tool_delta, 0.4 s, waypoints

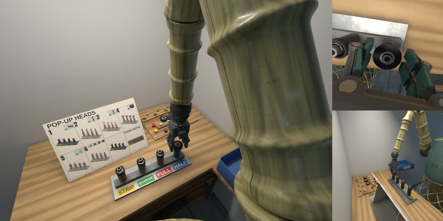R 57 575 454, 0 100 0, 95 0 30, 62. Base. Camera 713, 0 63 78, 100 0 0

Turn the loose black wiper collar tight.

R500501498500500458500 B500500500
